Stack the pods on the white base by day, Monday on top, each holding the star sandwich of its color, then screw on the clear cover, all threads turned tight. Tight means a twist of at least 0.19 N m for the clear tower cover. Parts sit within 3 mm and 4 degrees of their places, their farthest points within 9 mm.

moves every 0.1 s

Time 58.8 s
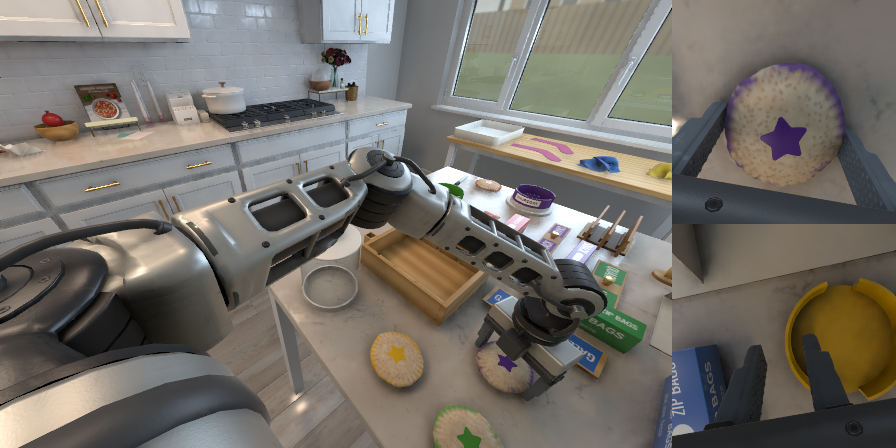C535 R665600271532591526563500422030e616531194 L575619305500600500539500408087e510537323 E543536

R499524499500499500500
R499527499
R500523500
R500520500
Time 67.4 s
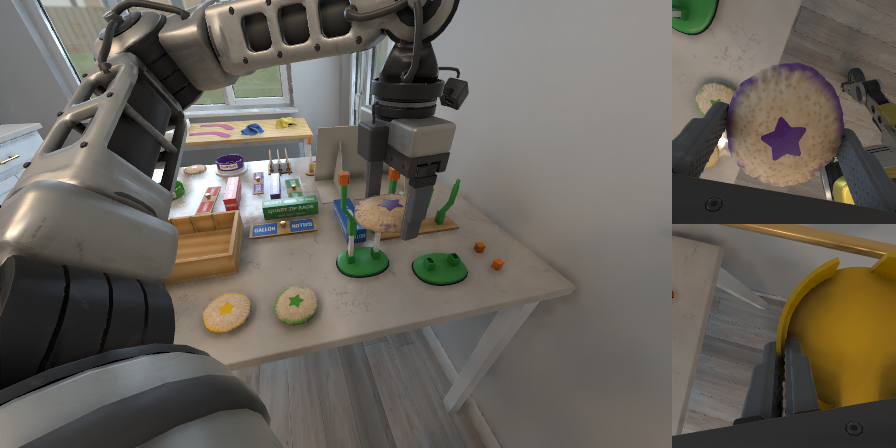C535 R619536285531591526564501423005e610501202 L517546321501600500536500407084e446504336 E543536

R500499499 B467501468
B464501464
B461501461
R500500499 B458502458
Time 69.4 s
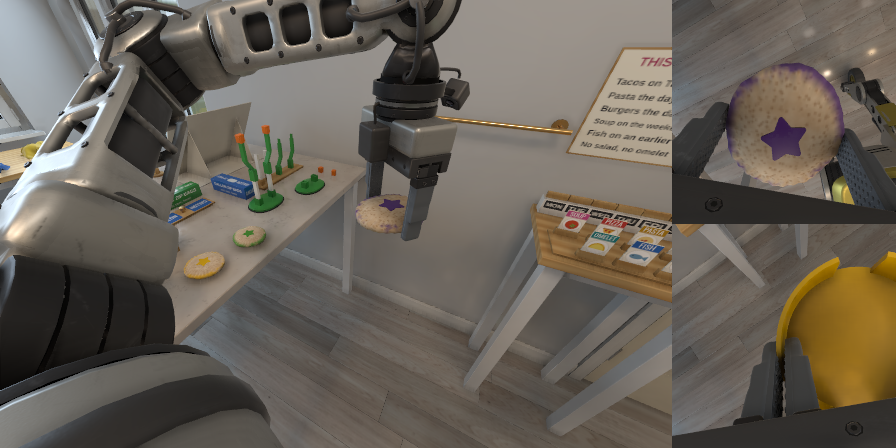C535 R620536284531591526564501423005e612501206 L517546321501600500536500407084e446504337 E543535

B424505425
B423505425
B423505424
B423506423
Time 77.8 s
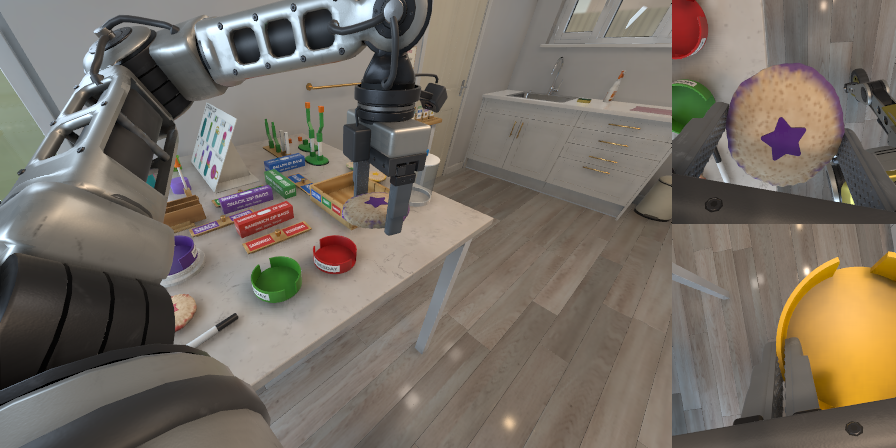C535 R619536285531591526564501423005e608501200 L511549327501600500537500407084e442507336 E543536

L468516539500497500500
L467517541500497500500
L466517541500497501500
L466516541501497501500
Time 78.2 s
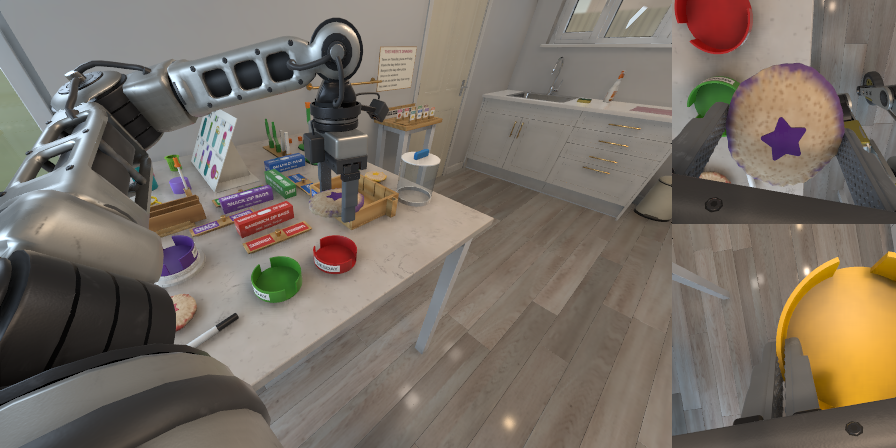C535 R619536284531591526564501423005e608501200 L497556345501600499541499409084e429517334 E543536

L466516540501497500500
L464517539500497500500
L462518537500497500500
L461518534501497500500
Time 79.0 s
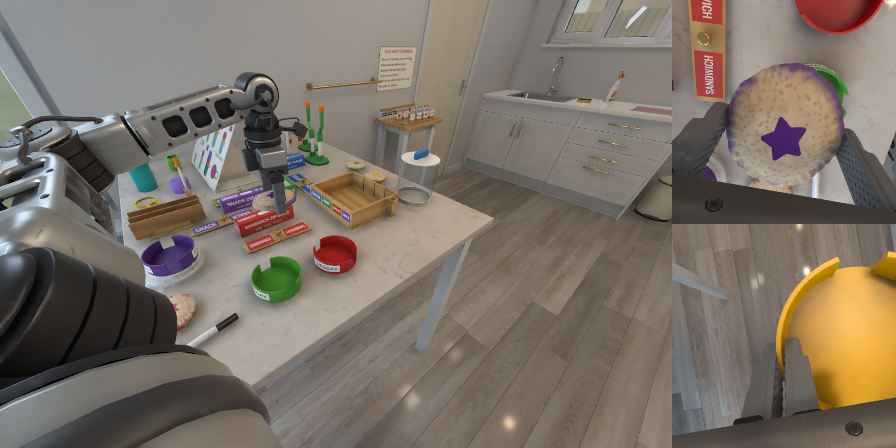C535 R619536284531591526564501423005e608501200 L462572372501600500549499413084e411530325 E543536

L450519514
L449518509500498500500
L448518504500497500500e483517479
L448517500500497501500e484520479
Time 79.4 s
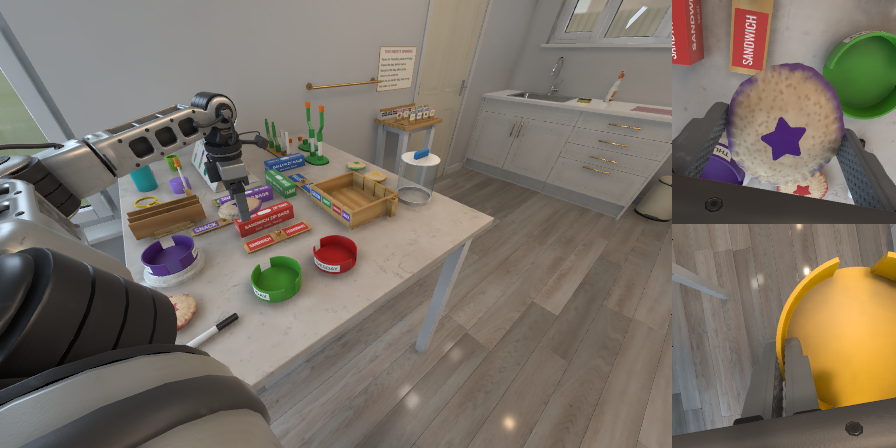C535 R619536284531591526564501423005e608501200 L439579376501600500552500415084e403536316 E543536

L448517497500497501500
L448517494500497500500
L448518493500497500500
L449518493500497501500
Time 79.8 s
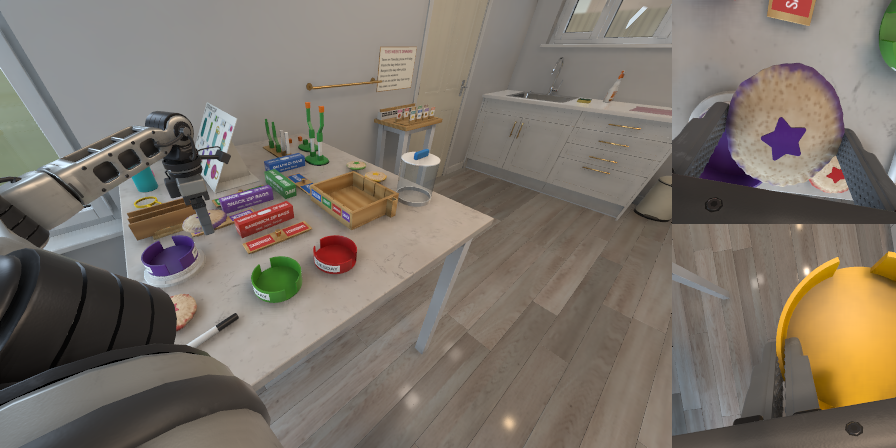C535 R619536285531591526564501423005e609501200 L417587373501600500556499417084e397543306 E543535

L449520493500497501500
L450522493500497500500e493510482
L453524493500497500500e495510486
L464524495e497507490
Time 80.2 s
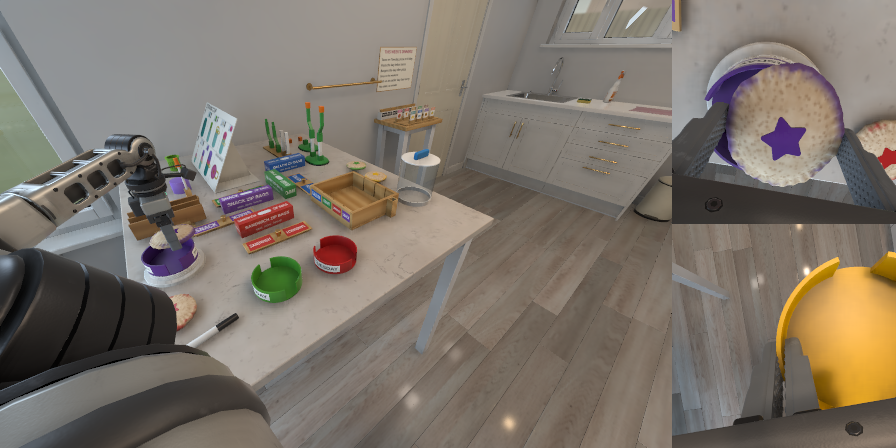C535 R619536284531591526564501423005e609501200 L396597370501600500559499419084e393547299 E543535

L476522497500498501500
L489513499
L496505499
L500500500
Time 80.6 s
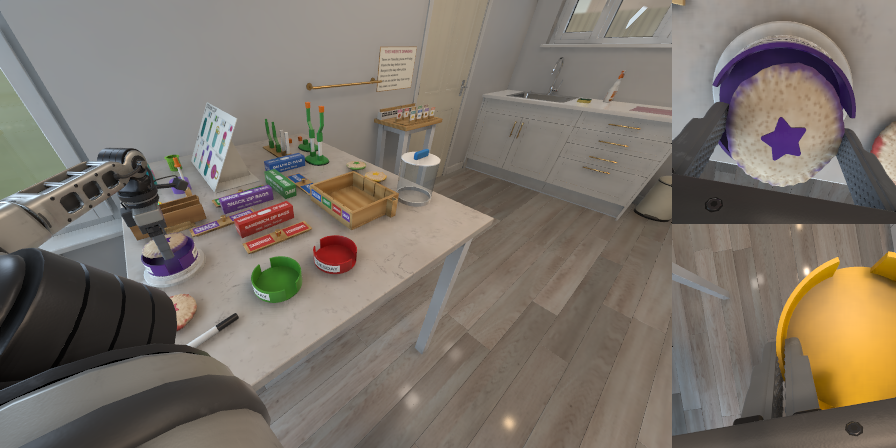C535 R619536284531591526564501423005e608501200 L392602369500600500560500420084e393548297 E543536

hold
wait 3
L501499501
hold
hold
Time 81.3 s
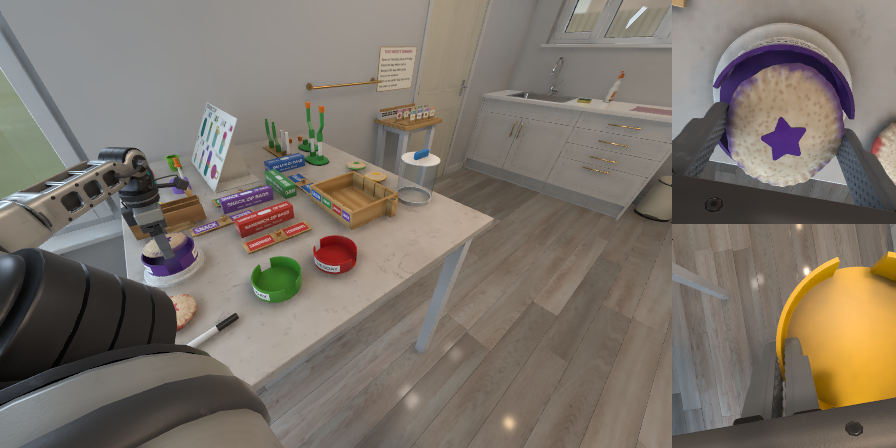C535 R619536285531591526564501423005e608501200 L392602370500600500560500420084e393548298 E543535

hold
L499505500501501500500
L498511500
L498515500500501500500
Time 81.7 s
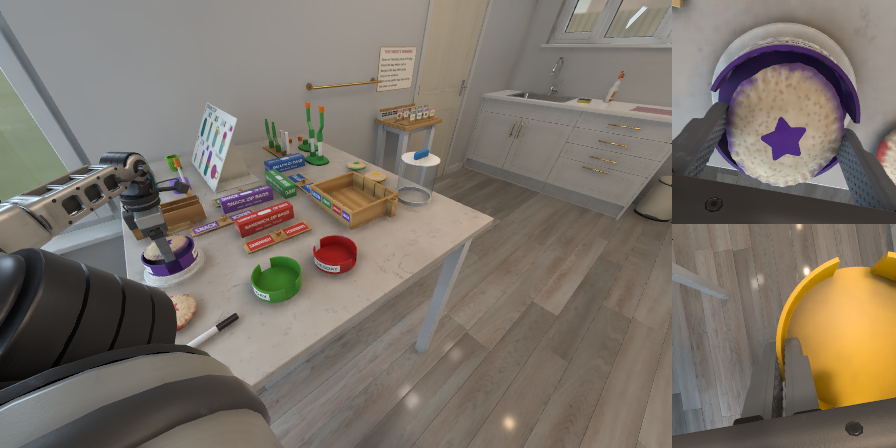C535 R619536285531591526564501423005e608501200 L392605370500600500559501420084e393548297 E543536

L499516500
L500516500
L501515500e502507500
L500509500e501505498
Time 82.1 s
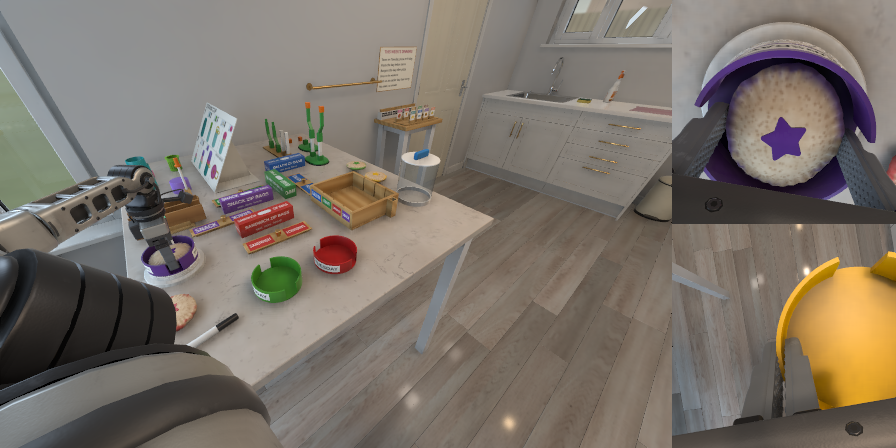C535 R619536285531591526564501423005e608501200 L392612370500600500559500419084e393550298 E543535

L500503500
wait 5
L499501500
hold
hold
L500501500500500500522
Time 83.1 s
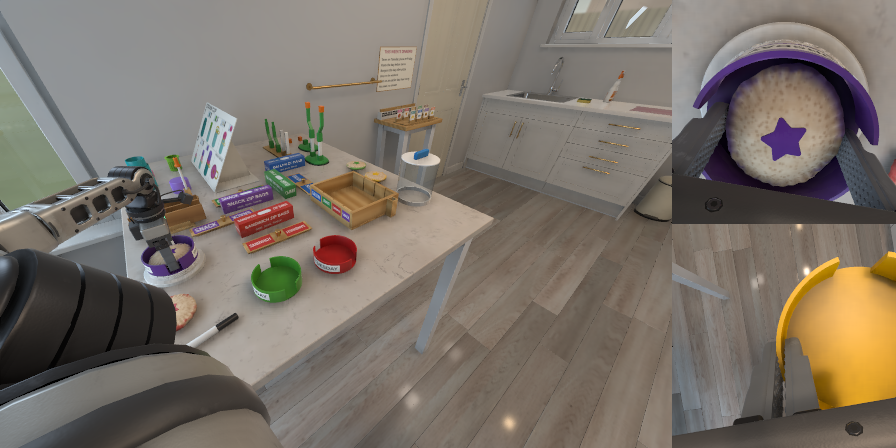C535 R619536285531591526564501423005e608501200 L391611370500600500559500419084e393550298 E543535

hold
hold
hold
L500498500
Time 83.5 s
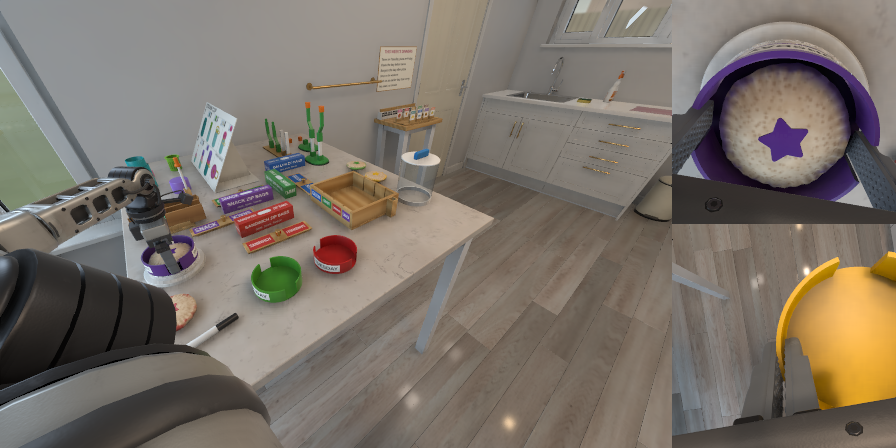C535 R619536285531591526564501423005e608501200 L392612370500600500559500419106e393550298 E543536

L500486500
L501473500501500499500
L510463505502499497500e500498500
L520460510503498495500
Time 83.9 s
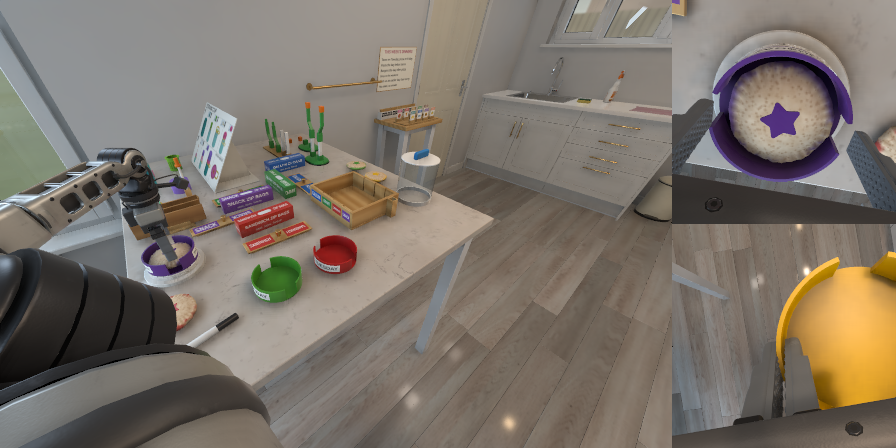C535 R619536285531591526564501423005e609501200 L394600371503600503560500420106e393549297 E543535

L532464517505498494500
L539471521505497493504
L544476524506497493500e508497517
L545480525506497493500
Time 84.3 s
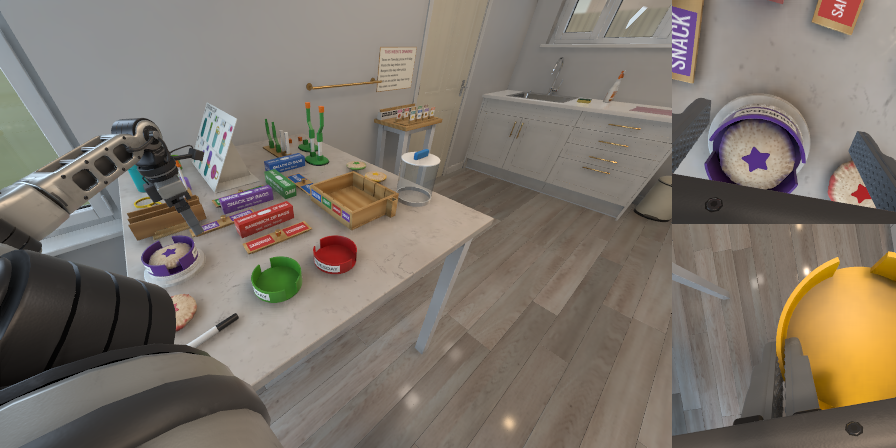C535 R619536285531591526564501423005e608501200 L411588380512599511563501423110e395547303 E543535

L545481524506497493500
L545481523506497493500
L545480524506497492500
L545480524506498492500
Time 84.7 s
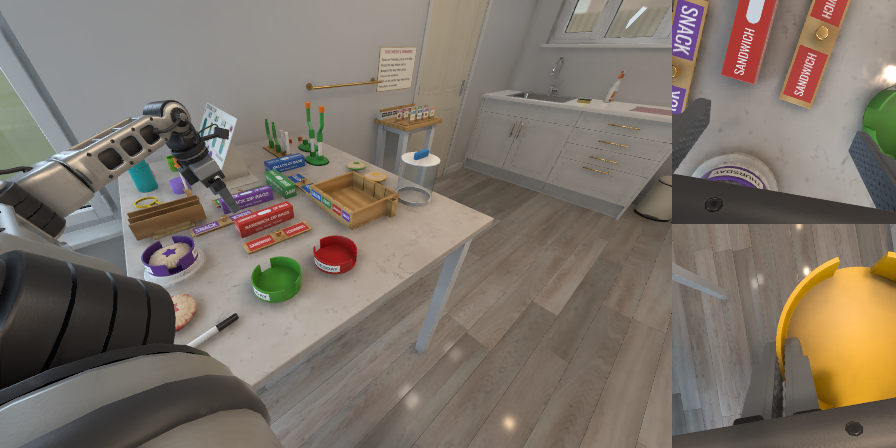C535 R619536285531591526564501423005e608501200 L431579391522595520567500426110e399542310 E543535

L545480524506498493500
L545481524506497493500
L544480524507497493500
L542481523507497494500
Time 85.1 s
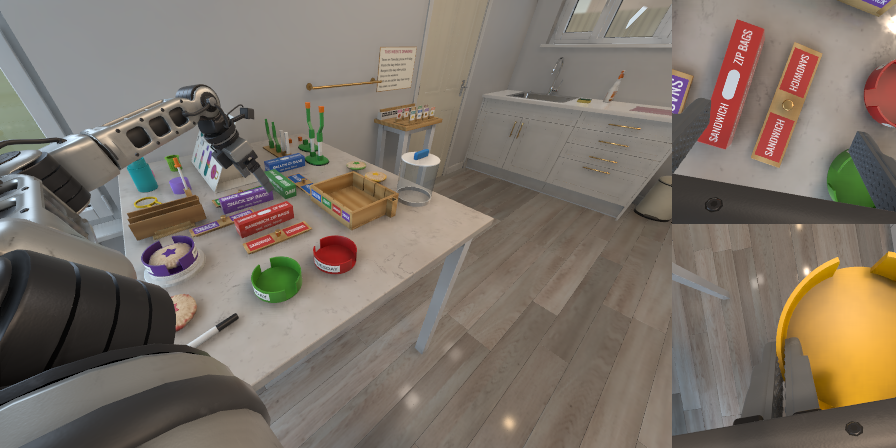C535 R619536284531591526564501423005e608501200 L450571401530590530570500428110e405535318 E543536

L536484520505498495500
L527488515504498496500
L514493508
L504497502501500499500
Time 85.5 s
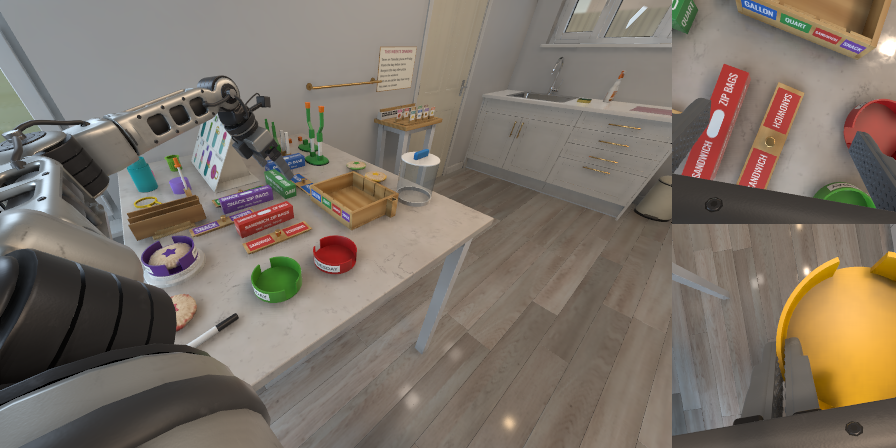C535 R619536284531591526564501423005e608501200 L459566406533588535571501430110e410531323 E543536

hold
hold
hold
B500500503
B500500508
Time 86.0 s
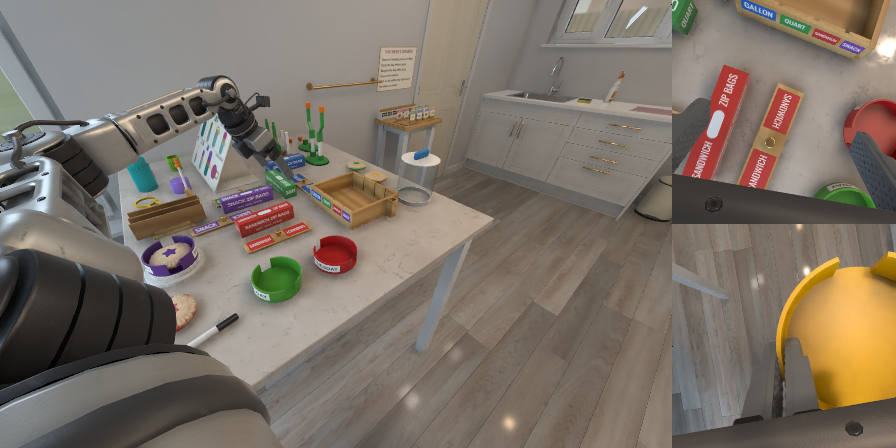C535 R619536285531591526564501423005e608501200 L459566406534587535571500430110e410531323 E543536

B500500515
B500500521
B500500527
B500500532
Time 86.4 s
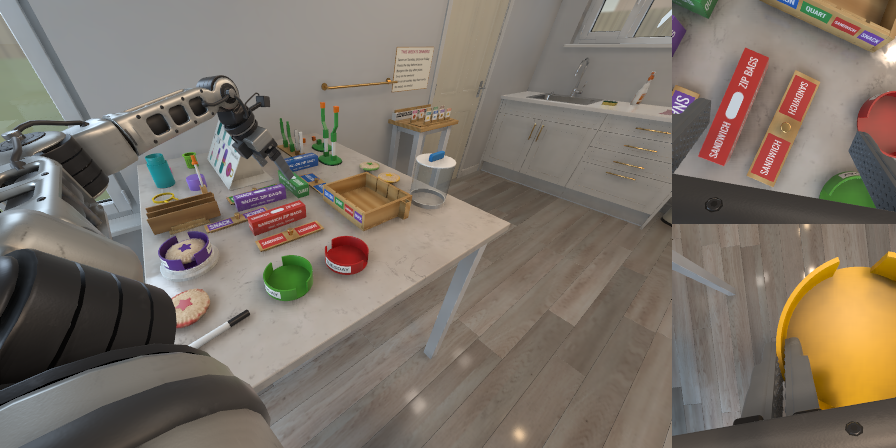C535 R619536285531591526564501423005e608501200 L459566406534587535571500430110e410531323 E543536

R499500501 L499500500 B500500538
B500500543
B500500548
L499500500 B500500553
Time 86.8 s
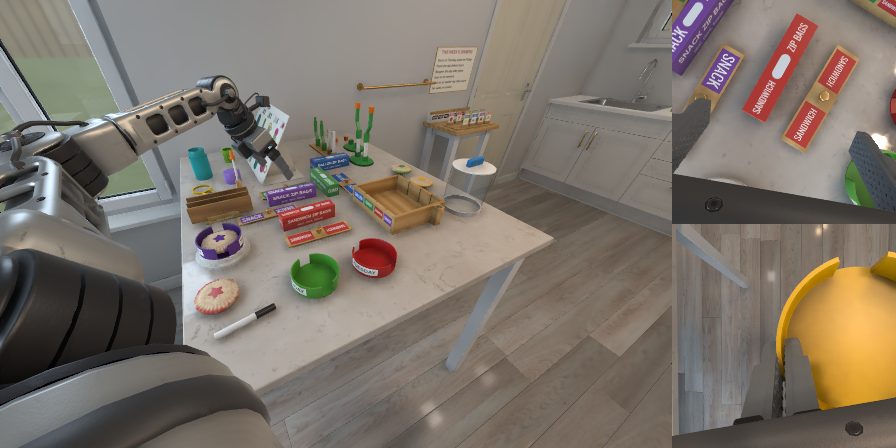C535 R619536285531591526564501423005e608501200 L459566406534587535571500430110e409531323 E543536

B500500558
B500500563
B500500567
R500499501 B500500571
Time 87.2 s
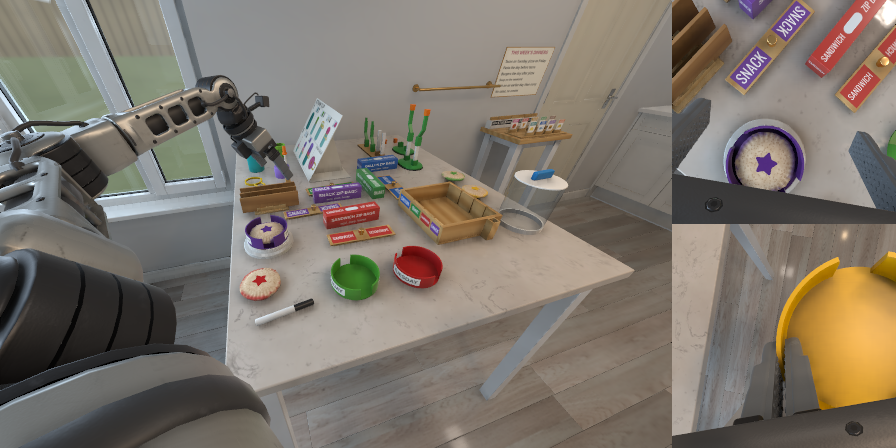C535 R619536285531591526564500423005e608501200 L459566406534587535571500430110e409531323 E543536

L499501500 B500500574
L499501500500499500500 B500500577
R499500500 B500500579
B500500581
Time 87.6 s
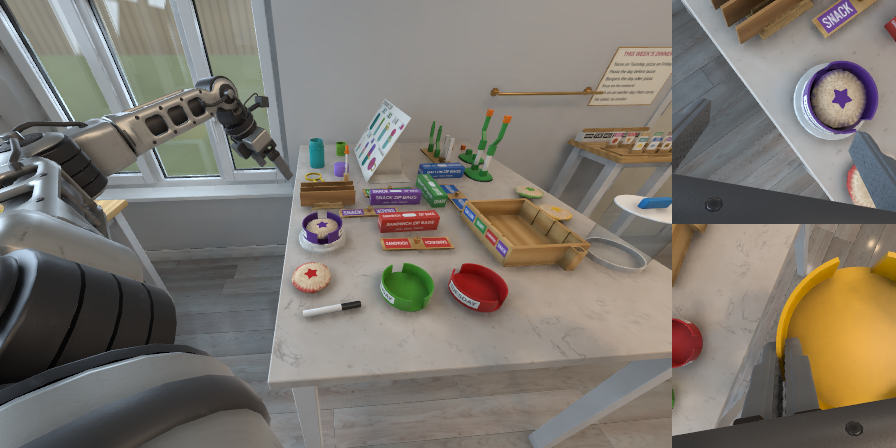C535 R619536285531591526564500423005e608501200 L459566406534587535572500430110e409532323 E543536

B500500583
B500500585
B500500586
B500500587
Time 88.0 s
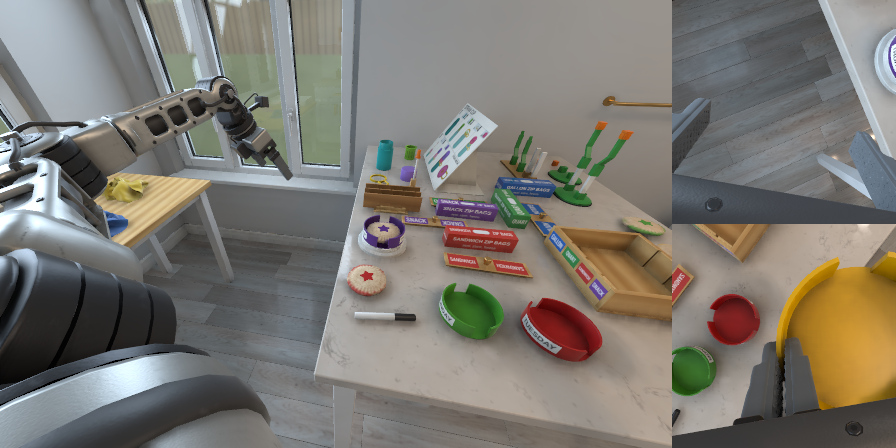C535 R619536285531591526564500423005e608501200 L459566406534587535572500430110e409532323 E543536

B500500587
B500500586
B500500585
B500500584
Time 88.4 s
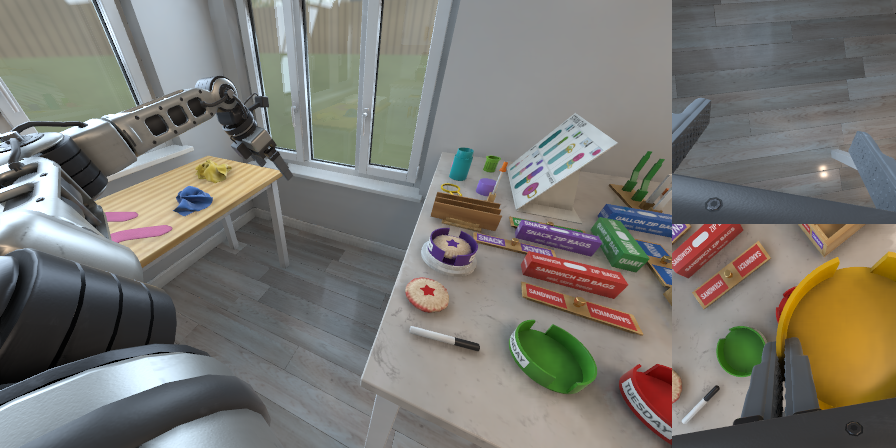C535 R619536285531591526564500423005e608501200 L459566406534587535572500430110e409532323 E543536

B500500583
B500500581
B500500578
B500500575
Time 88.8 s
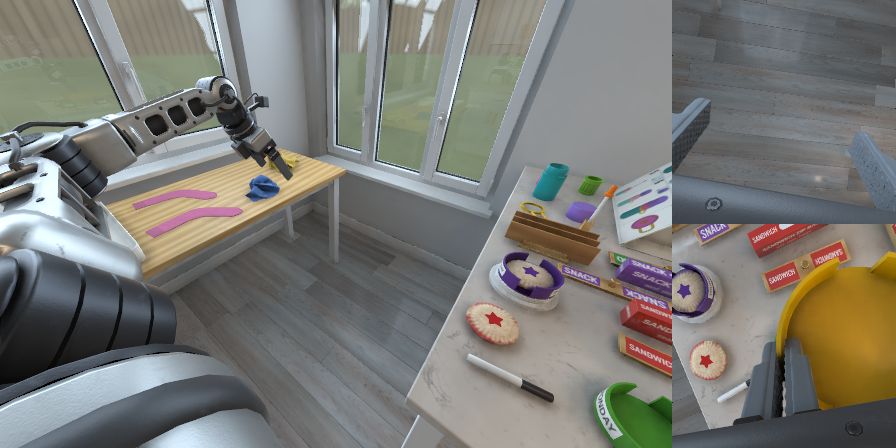C535 R619536285531591526564500423005e608501200 L459566406534587535572500430110e409532323 E543536

B500500572
B500500569
B500500565
B500500561
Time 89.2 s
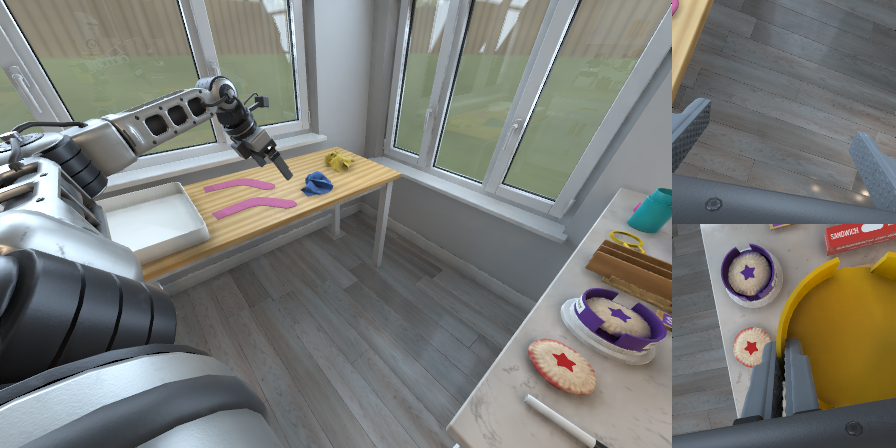C535 R619536285531591526564500423005e608501200 L459566406534587535572500430110e409532323 E543536

R501500499 B500500556
L501500500 B500500551
B500500546
B500500541
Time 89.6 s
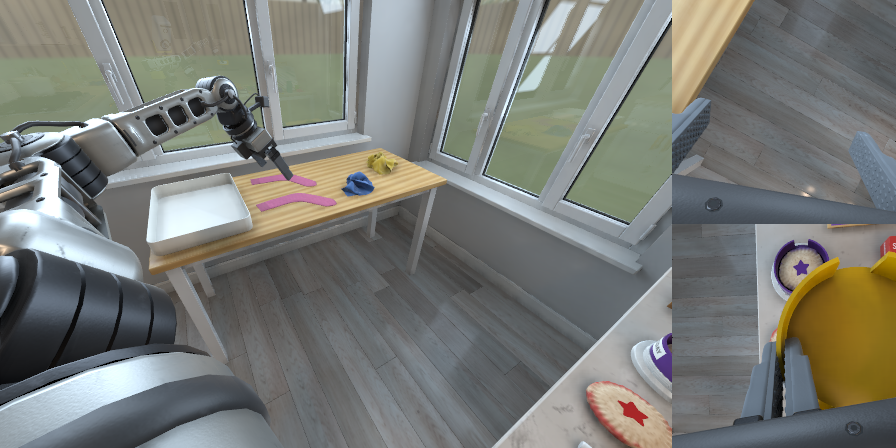C535 R619536285531591526564500423005e608501200 L459566406534587535572500430110e409531323 E543536

B500500535
R500500499 L501500500 B500500529
B500500523
L501500500500501500500 B500500518
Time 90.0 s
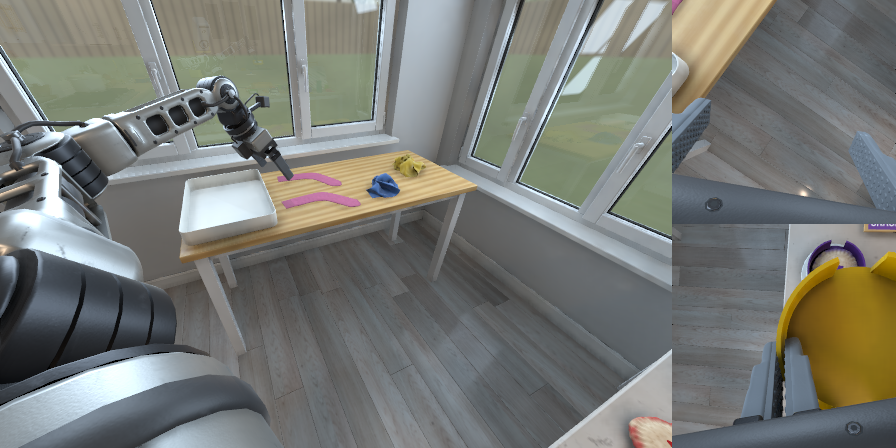C535 R619536285531591526564500423005e608501200 L459566406534587535572500430110e409531323 E543536

R501499499 L501500500 B500500512
B500500506
hold
R500500500
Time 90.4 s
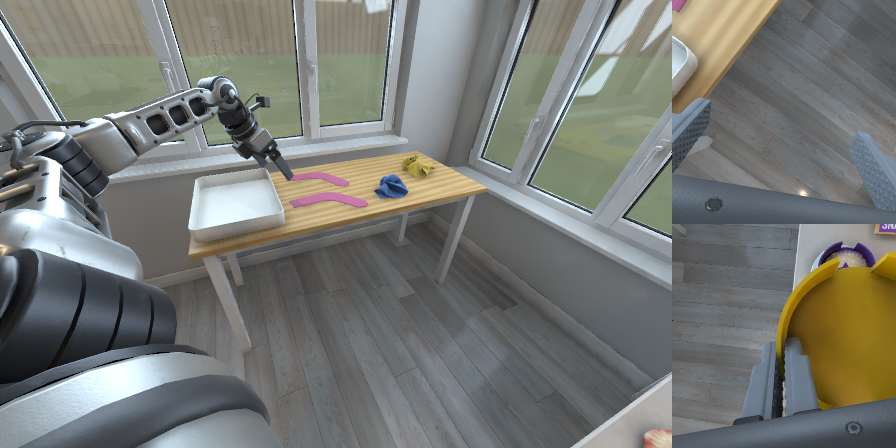C535 R619536284531591526564500423005e609501200 L459567406534587535571500430110e410531323 E543536

hold
hold
R509511499500501500500
R519523498500502500500
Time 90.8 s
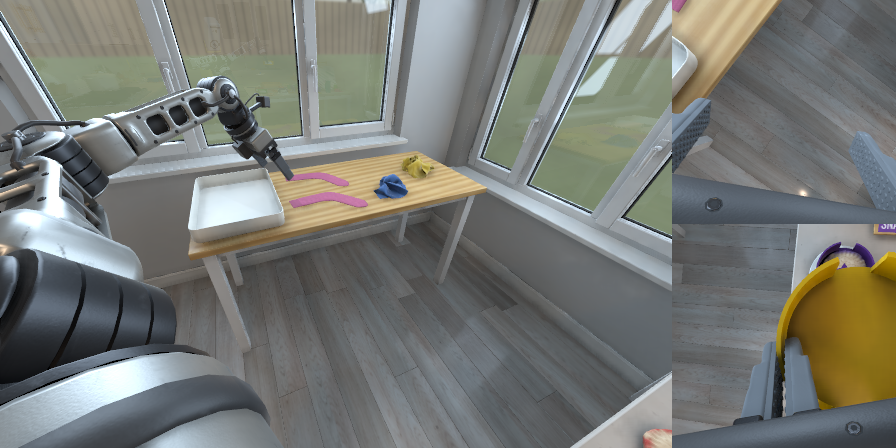C535 R622539284531591526563500422005e609502200 L459567406534587535571500430110e410531323 E543535

R527534497500503500500
R531539497500503500500
R533541497500503500500
R533542497500503499500
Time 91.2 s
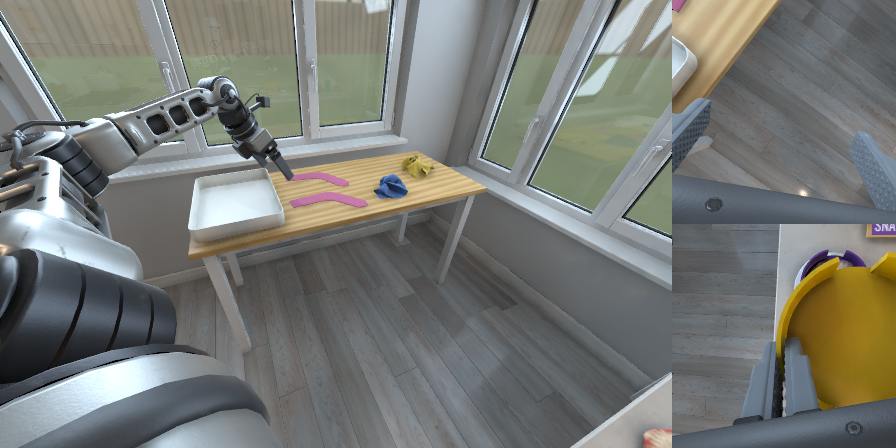C535 R635556283532591524559501420005e612510198 L459566406534587535571500430110e410531323 E543535

R533542496500504499500
R533542496500504500500
R533541497500503500500e503516504
R532541497500503499500
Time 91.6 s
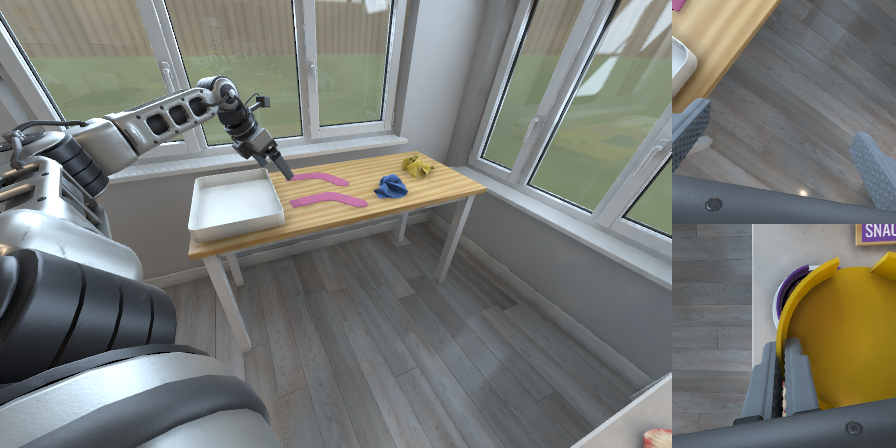C535 R650574282533591523555500417005e614518199 L459566406534587535571500430110e409531323 E543535

R532541497500503499500
R530541497500503500500
R524535498500503500500
R516527499
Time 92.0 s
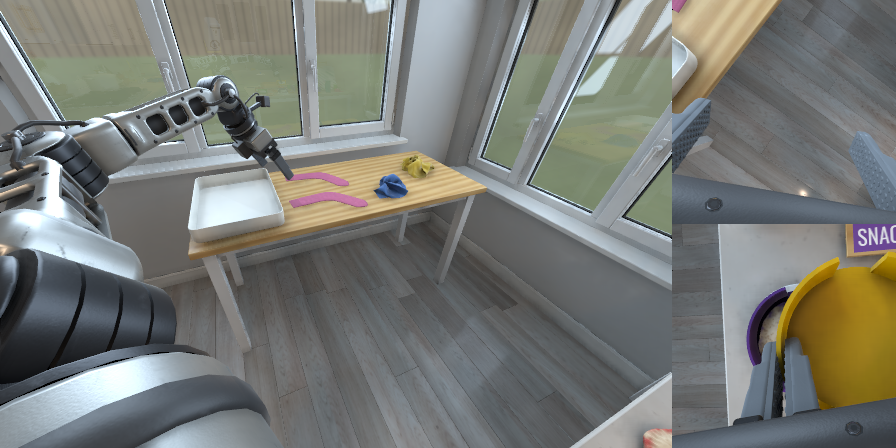C535 R661590281534592521552500414005e615527203 L459566406534587535571500430110e409531323 E543535

R508514500500501499500
hold
R499500500
hold
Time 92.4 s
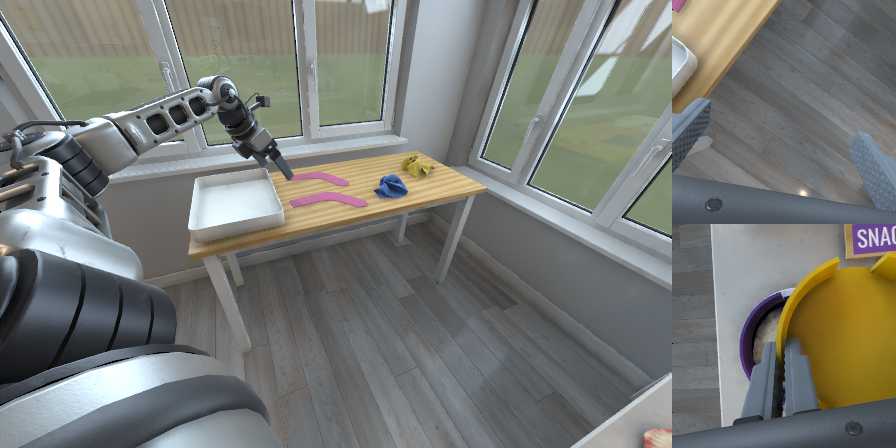C535 R662593281535591521551500414005e615529204 L459566406534587535571500430110e410531323 E543535

R499500501
R495501509
R490503517
R487507522
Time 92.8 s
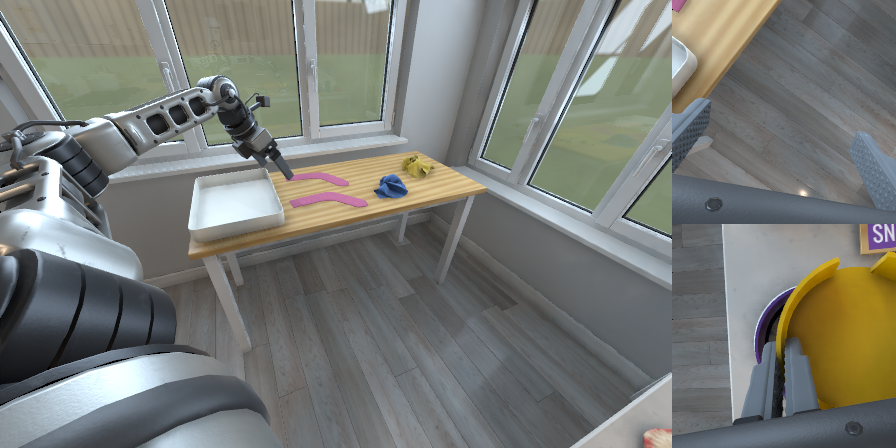C535 R659594285535591521551500414005e614529207 L459566406534587535571500430110e410531323 E543535

R487510522
R491512515
R496512507
R499512502
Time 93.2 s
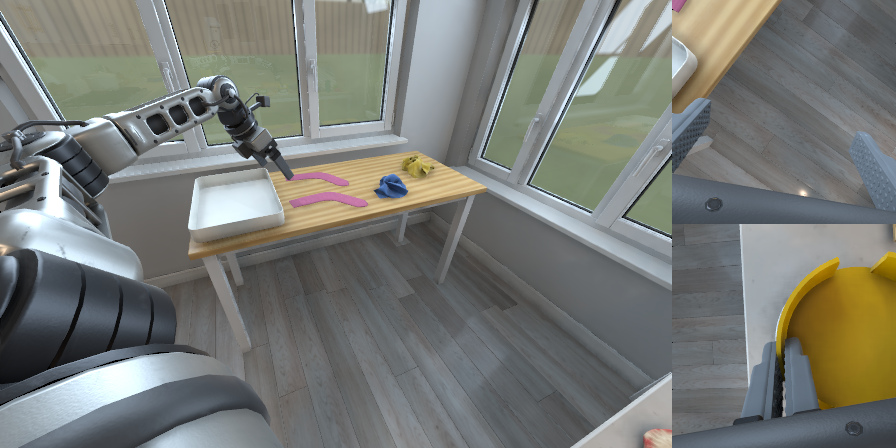C535 R656599291535591521551500414005e613531213 L459566406534587535571500430110e410531323 E543536

R500509501
R500505500
hold
hold
R500502500500500500520
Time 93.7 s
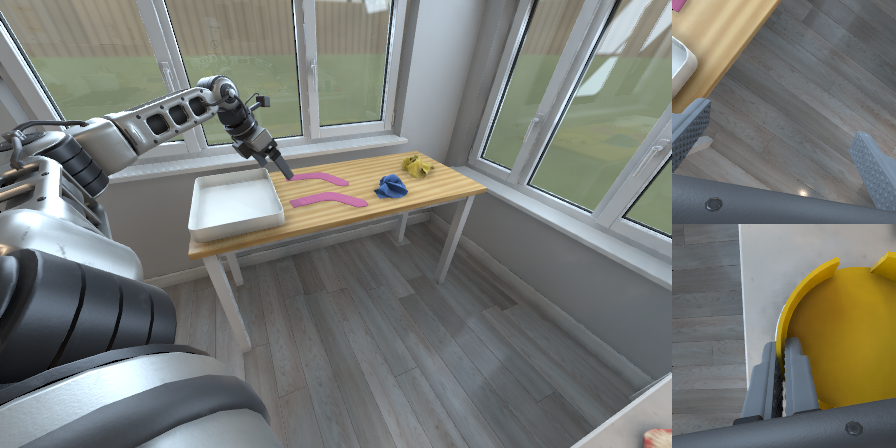C535 R656601291535591521551500414005e613533214 L459566406534587535571500430110e410531323 E543535

hold
hold
hold
R500492500
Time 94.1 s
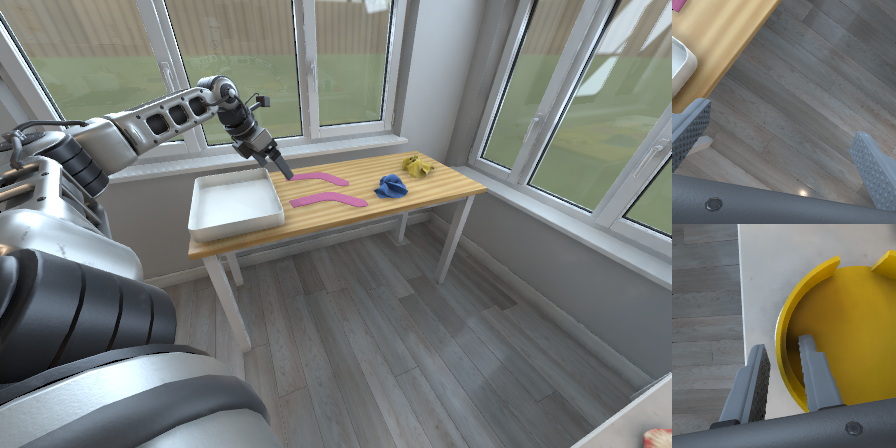C535 R656601291535591521551500414025e613533214 L459566406534587535571500430110e410531323 E543536

R500479500
R498469501500496500500
R495467501501489499500e502481488
R491469502501484499525e502483484
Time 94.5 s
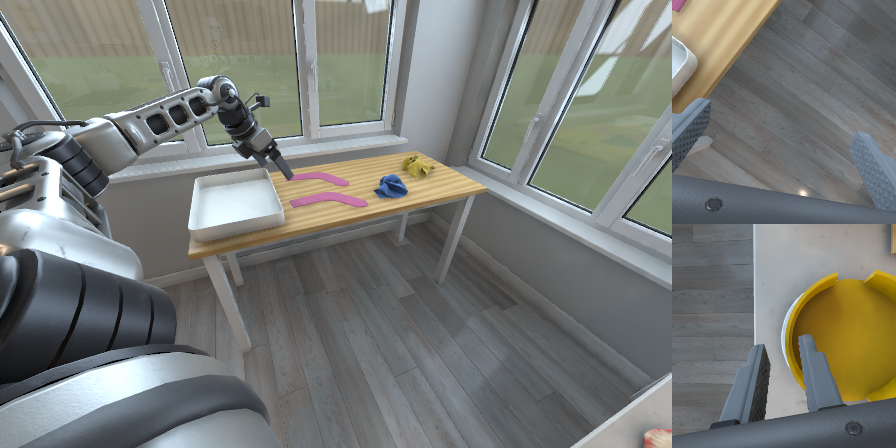C535 R656592291534591523555500416025e613527211 L459566406534587535571500430110e410531323 E543535

R485471503501482499500
R481473505501482499500
R478475505501482499500
R476476505502482499500
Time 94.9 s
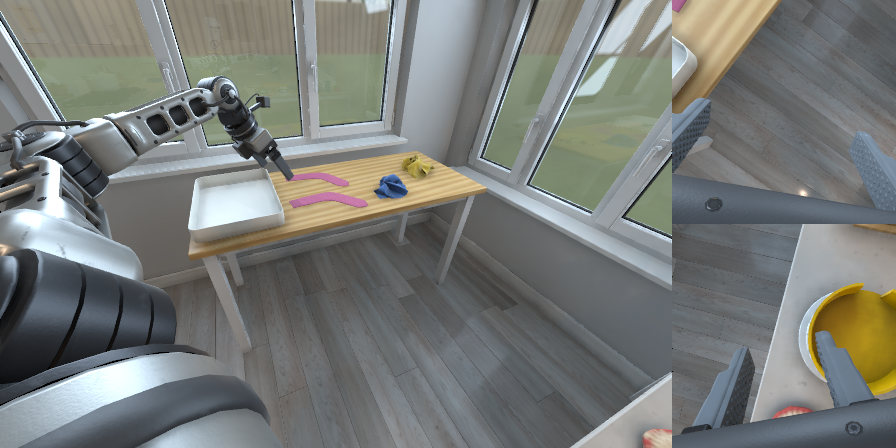C535 R648578293528590534577500436050e614523205 L459567406534587535571500430110e410531323 E543535

R475477504502482499500
R475477505502482499500
R475478505502482499500
R478480504502484500500
